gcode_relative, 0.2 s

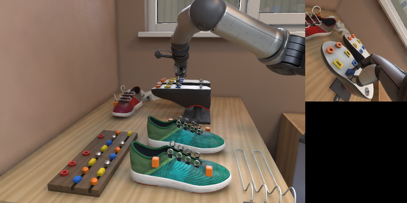R 58 -582 174, 0 0 -100, -83 -56 0, 5, tips 13 27 104, 13 51 105, 6 38 53, -9 36 47. Base. Camera 855 112 382, -66 -70 -27, -73 68 0

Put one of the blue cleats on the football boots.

G91 G1 X0.1 Y0.2 Z-1.6 A0.0 B0.0 C0.0 S0.0
